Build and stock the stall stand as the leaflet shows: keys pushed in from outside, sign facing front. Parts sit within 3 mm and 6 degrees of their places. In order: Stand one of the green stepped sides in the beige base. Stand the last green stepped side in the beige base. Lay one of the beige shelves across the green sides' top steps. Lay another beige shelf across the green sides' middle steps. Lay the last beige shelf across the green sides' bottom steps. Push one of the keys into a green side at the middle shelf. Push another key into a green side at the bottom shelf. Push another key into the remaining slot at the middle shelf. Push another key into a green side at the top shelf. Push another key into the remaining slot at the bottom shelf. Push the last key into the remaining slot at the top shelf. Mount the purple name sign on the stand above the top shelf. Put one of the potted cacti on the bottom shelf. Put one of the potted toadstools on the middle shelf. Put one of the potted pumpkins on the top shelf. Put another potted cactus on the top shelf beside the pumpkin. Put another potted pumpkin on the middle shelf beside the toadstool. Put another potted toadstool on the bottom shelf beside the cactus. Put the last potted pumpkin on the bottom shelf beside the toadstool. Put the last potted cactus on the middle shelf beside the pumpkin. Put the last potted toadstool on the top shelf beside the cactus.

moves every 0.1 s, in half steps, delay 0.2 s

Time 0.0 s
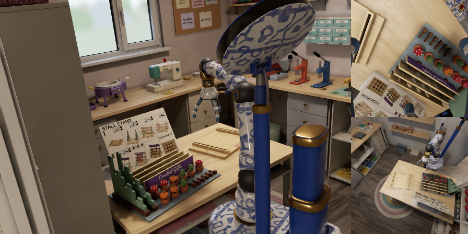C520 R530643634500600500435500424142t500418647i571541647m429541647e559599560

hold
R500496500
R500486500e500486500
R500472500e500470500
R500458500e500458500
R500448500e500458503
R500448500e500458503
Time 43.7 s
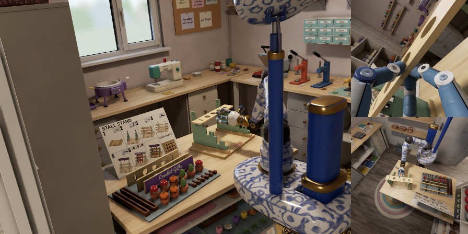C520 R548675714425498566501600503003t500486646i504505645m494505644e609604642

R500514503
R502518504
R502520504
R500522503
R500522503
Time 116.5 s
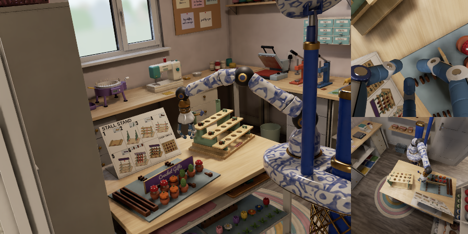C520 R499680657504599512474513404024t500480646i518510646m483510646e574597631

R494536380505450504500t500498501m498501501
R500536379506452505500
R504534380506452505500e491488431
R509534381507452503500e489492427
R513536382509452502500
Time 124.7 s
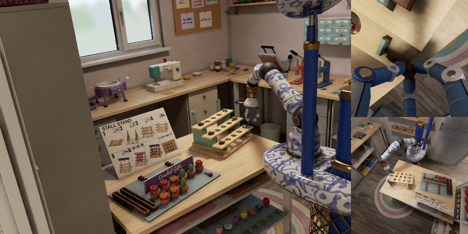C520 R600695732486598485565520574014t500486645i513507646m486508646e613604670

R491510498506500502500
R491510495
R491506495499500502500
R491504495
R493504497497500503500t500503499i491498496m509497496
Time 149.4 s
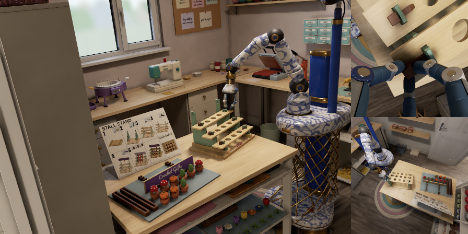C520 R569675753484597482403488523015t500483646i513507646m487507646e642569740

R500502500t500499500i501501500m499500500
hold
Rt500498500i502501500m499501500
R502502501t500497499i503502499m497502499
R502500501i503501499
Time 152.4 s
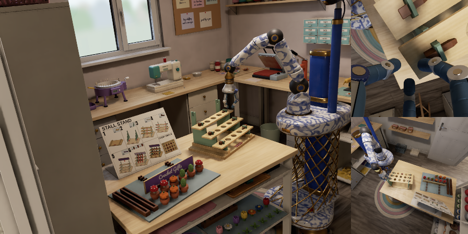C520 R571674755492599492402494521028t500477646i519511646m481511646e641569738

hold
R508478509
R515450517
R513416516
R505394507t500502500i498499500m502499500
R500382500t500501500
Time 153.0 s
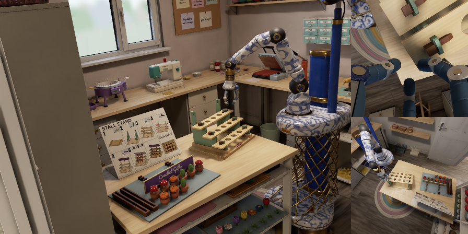C520 R573667757492599492402494521028t500477646i519511646m481511646e644568738

R501380498t500505499i494497498m506497498
R500396500500500497500t500504500i497499500m502499500
R500420500t500502499i497498499m503499499
R498456499t500500501i501500501m499500501
Rt500501500i499499500m502499500
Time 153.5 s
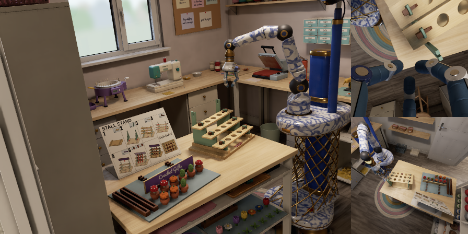C520 R573637757492599492402494521020t500482646i515509646m485509645e654564736

Rt500505499i495497498m505497498
Rt500501500i499500500m501500500
Ri501501501m498501501
B500497500
Rm498501501 B500492499
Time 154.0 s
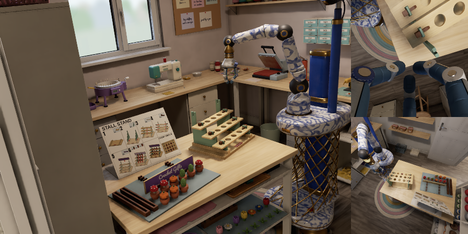C520 R573634757492599492402494521013t500484646i512507645m488507645e654564736

B499486498
B499481497
B498476496
R499502502 B498470495
B498465495
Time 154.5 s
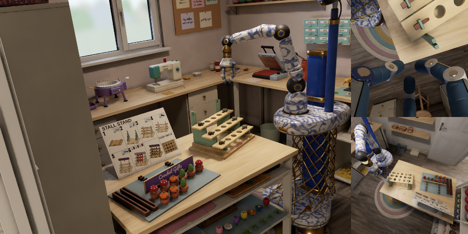C520 R570634764492599492402494521019t500483646i515509646m485509646e651564741

B498461494
B497457493
B497453493
B497450493
B497448492
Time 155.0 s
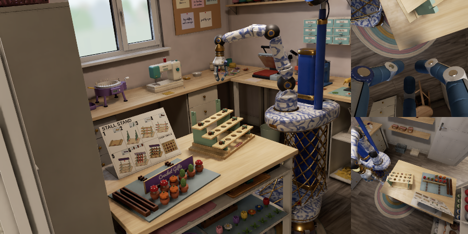C520 R560634784492599492403494523019t500483646i515509647m485509646e642564758

B496446491
B496445491
B496444492
B496444492
B496445491
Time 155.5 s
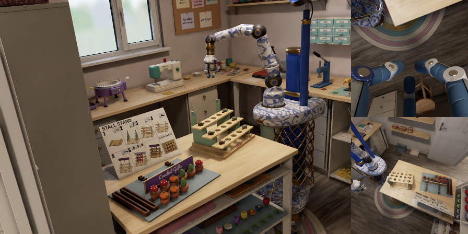C520 R548634812492599492404494526019t500483646i515509647m485509646e629564784

B497446491
B497447492
B497449492
B497452493
B497456493
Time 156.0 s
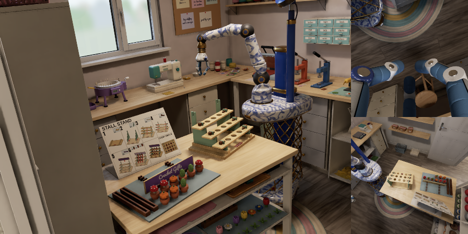C520 R535634842492599492405494529019t500483646i515509647m485509646e616564811

B497460494
B497464495
B498468495
B499474496
B499479497
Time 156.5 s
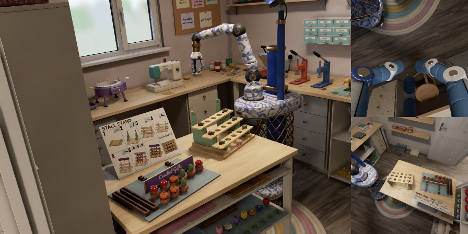C520 R527634864492599492405494531019t500483646i515509647m485509646e606564832

B499485497
B499490498
hold
B500497503
B500495509
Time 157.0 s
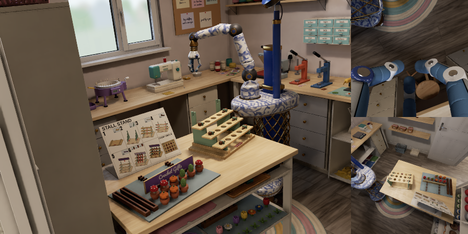C520 R524634873492599492406494532019t500483646i515509647m485509646e602564842

B500491516
B501488522
B501484528
B501481534
B501477540
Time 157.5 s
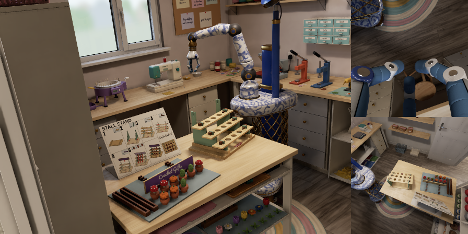C520 R521633872492599492404494528019t500483646i515509647m485509646e600564844

B502473546
B503470552
B504468557
B503464562
B501461567
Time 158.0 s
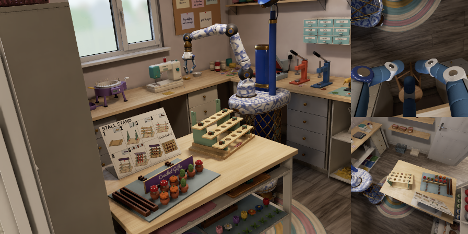C520 R511633864493599490401494511019t500483646i515509647m485509646e592565849

B501459571
B502457574
B502455578
B502453581
B503452583
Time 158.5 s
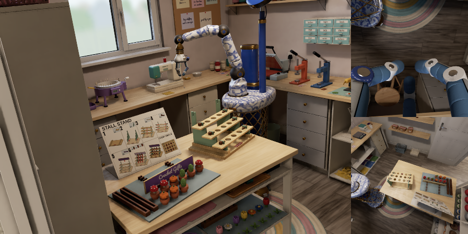C520 R496634848496599489401494485019t500483646i515509647m485509646e578565854

B504451584
B504450586
B504449587
B504449587
B504450587
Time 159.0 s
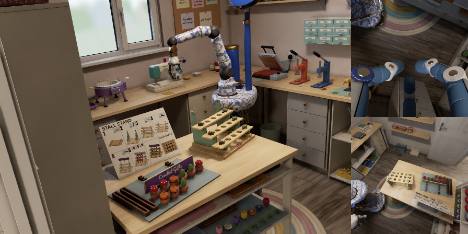C520 R487634828499599489409494459019t500483646i515509647m485509646e563565857

B504450587
B504450586
B504451584
B503453581
B503455579
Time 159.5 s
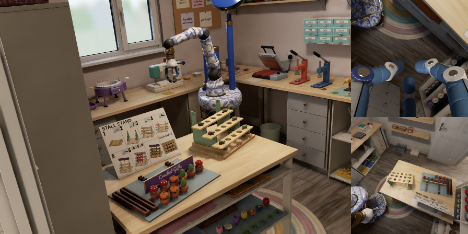C520 R483634804503599489427494432019t500483646i515509647m485509646e546565855

B503456576
B503458572
B503460568
B502463564
B502465560
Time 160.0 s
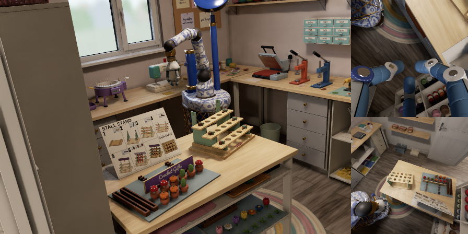C520 R487634779506599490451494413019t500483646i515509647m485509646e532565848

B502468555
B501471549
B501475543
B501478538
B501482532
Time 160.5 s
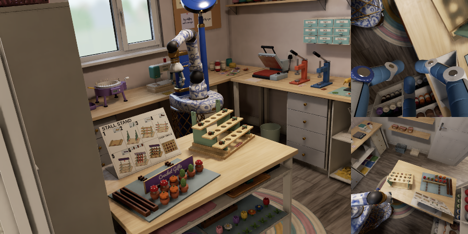C520 R493634764508599492470494405019t500483646i515509647m485509646e523565841

B500486525
B500489519
B500493512
B500497506
hold
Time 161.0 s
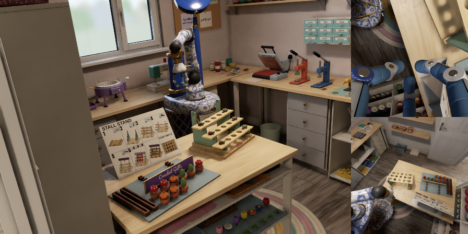C520 R498634758509599492479494402019t500483646i515509647m485509646e519565836

hold
hold
hold
hold
R503502497 B500499500
B501494500
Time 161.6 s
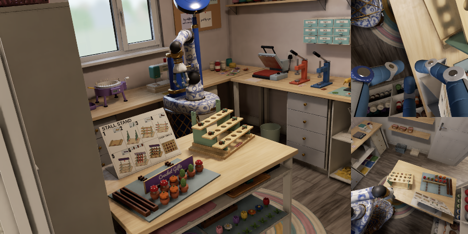C520 R498634758509599492480494402019t500483646i515509647m485509646e519565836

B504487500
B506478500
B507471500
B509463500
B511457500
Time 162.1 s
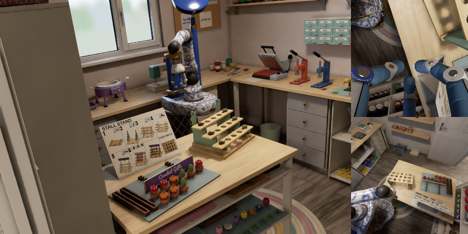C520 R494634752508599492480494402019t500483646i515509647m485509646e516565832

R499504494 B513451500
B514446500
B515441500
B516438500
B516436500
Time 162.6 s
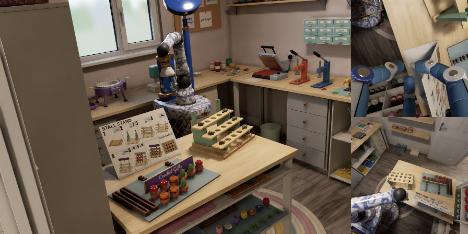C520 R479634735509599492480494402019t500483646i515509647m485509646e500565813

B516435499
B516435499
B517436500
B516438500
B515441500
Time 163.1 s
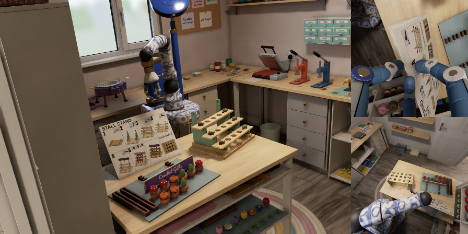C520 R453634706509599492480494402019t500483646i515509647m485509646e476565787

B514445500
B513451500
B511457500
B509463500
B508470500
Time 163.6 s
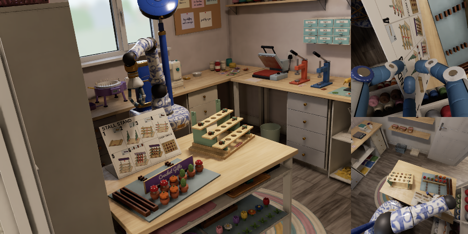C520 R433634684509599493480494402019t500483646i515509647m485509646e456565764

B506478500
B503486500
hold
hold
hold
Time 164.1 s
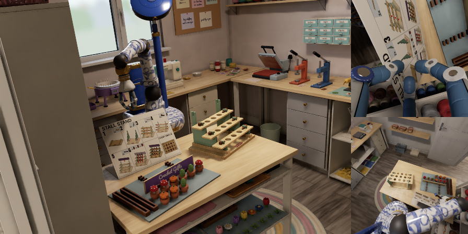C520 R424634673509599493480495402019t500483646i515509647m485509646e446565753

hold
hold
hold
hold
R519516477500492503500
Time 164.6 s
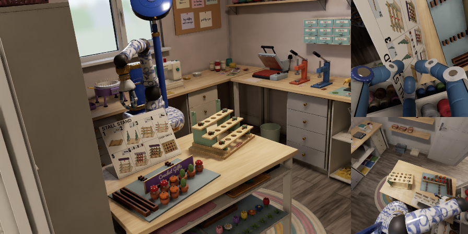C520 R425634674509599492480494402019t500483646i515509647m485509646e446565754

R533532452499482507500
R548548431500474510500
R556558422500470513500
R561564418500466513500
R562564417498466512500
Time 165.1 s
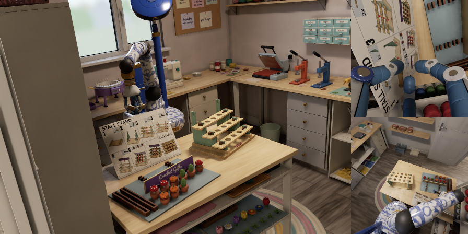C520 R432641664504600494494494400019t500483646i515509647m485509646e447567746

R561564418497466513500
R563566419497466513500
R564568421497466513500
R564568421497466513500
R564568421496466515500
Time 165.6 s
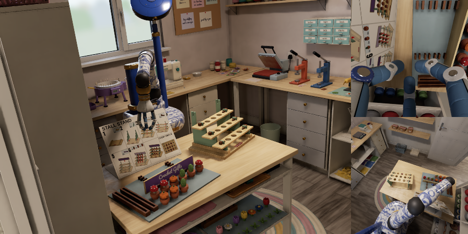C520 R447658643495600494526495404019t500483646i515509647m485509646e453579726

R564570423494466513500
R566572425494466513500
R565574426494466513500
R562576429494466513500
R553576437493470512500
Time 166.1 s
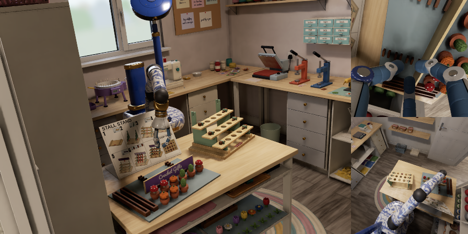C520 R463676624485598489555499416019t500483646i515509647m485509646e462598708

R534570458494482508500
R515560479
R506536489497498500500
hold
hold
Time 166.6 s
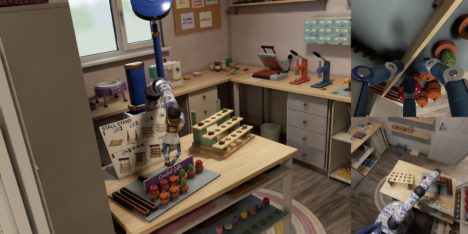C520 R472693614481597483568501427019t500483646i515509647m485509646e469617700

hold
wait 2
R503504493
R505504491
hold
hold
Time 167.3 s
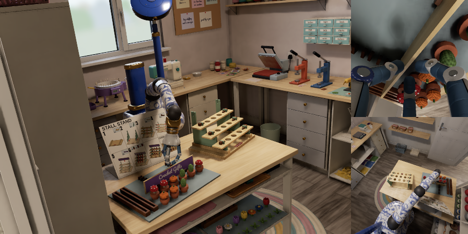C520 R472693614481597482569500427019t500483646i515509647m485509646e469617700

hold
R504520488500500503500
R503540484t500502500i498498500m502499500
R504546485t500504500i496497500m504498500
R503536490t500504500
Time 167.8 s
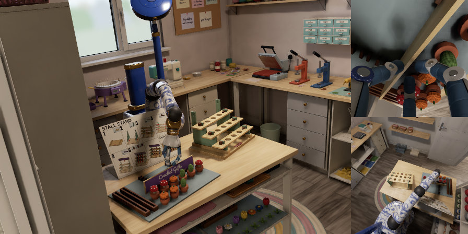C520 R472695613481596482569500427019t500483646i515509647m485509646e470619699

R503524493t500504500i495498500m504498500
R503514493t500505500i495498500m504498500
Rt500499500i500499500m504497500
Rt500499500i501500500m504497500
Rm505496500
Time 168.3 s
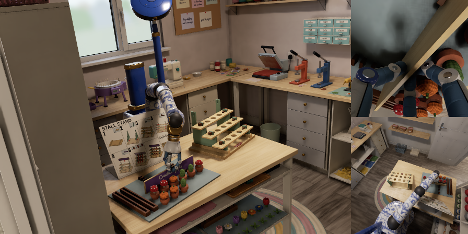C520 R472702612480596482569501427009t500487647i509507647m490507647e470624698

Rm505497500
Rt500506497i493495496m507495496
Rt500517491i481488487m517489486
Rt500525485i471483477m526483475
Rt500526484i472483476m527482474
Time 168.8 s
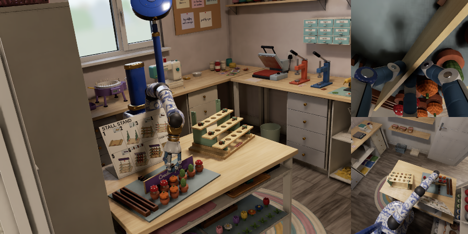C520 R472702612480596482569501427006t500485647i510506647m494505648e470624698

R505496494
R505472494m527483474
R505444497
R513426506500502500500
R526422521503502503500
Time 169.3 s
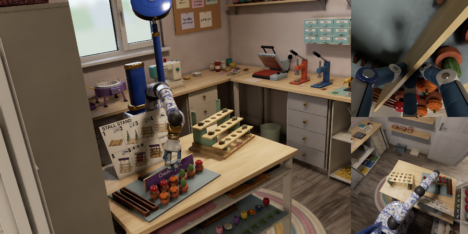C520 R472700612480596482569501427001t500488646i506504644m496504645e470623698

R548428546505502504500
R566438568506504505500
R575444582506504505500
R575448586506504505500
R572450589507502503500
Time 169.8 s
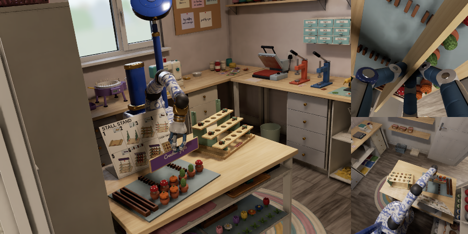C520 R480681622478596484567503426000t500488646i506504644m496504645e475607706

R571450591507502503500
R570450592
R568452594505500504500
R566452597506500505500
R566454597506500505500
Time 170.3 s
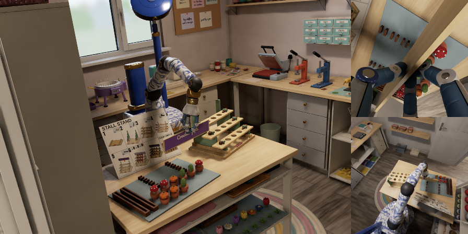C520 R500666649475596488566508425000t500488646i506504644m496504645e482590722

R563456597506498505500
R560458600508498506500
R559460602508498506500
R559460605508498506500
R557460605509496508500
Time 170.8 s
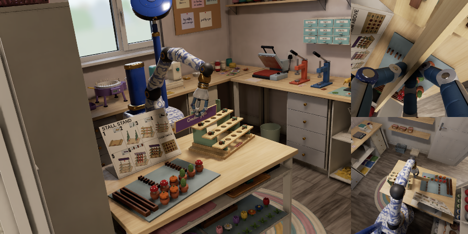C520 R515653676471595492567514427000t500488646i506504644m496504645e485580738

R555462606508494509500
R553464607510494510500
R550464610512494510500
R550470610514494511500
R547478605514492511500
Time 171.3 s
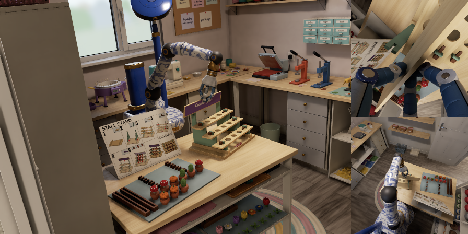C520 R529643704465594496569523431000t500488646i506504644m496504645e487575749

R535506575512494510500
R520530539508496506500
R511530514
R507512503502500501500
hold
